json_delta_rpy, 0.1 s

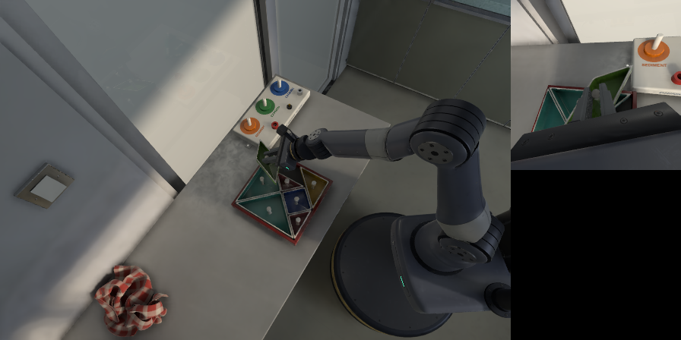R 552 -320 129, 72 -23 -65, -29 -96 2, 15. Base. Camera 515 139 1006, 8 -43 -90, -99 5 -11

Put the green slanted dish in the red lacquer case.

{"arm": {"position": {"x": -13.2, "y": 0.6, "z": -0.4}, "rotation": {"roll": 0.0, "pitch": 0.0, "yaw": 4.1}, "grip": 0.00}}
